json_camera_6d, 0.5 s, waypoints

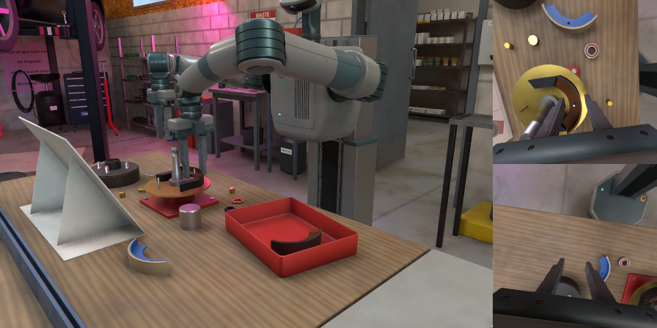R -298 -104 1454, 2 96 28, 64 20 -74, 50. L -155 24 1198, 3 96 28, 76 -20 62, 47. Camera 437, -2 -96 -28
{"right": {"position": [-0.298, -0.104, 1.454], "rotation": [0.764, -0.193, 0.615, 0.645, 0.198, -0.738], "gripper": 0.050}, "left": {"position": [-0.155, 0.024, 1.198], "rotation": [-0.654, -0.194, 0.731, 0.756, -0.204, 0.622], "gripper": 0.047}}

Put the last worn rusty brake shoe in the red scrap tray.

{"right": {"position": [-0.298, -0.104, 1.454], "rotation": [0.764, -0.193, 0.616, 0.645, 0.198, -0.738], "gripper": 0.050}, "left": {"position": [-0.153, 0.030, 1.198], "rotation": [-0.654, -0.195, 0.731, 0.756, -0.203, 0.623], "gripper": 0.047}}
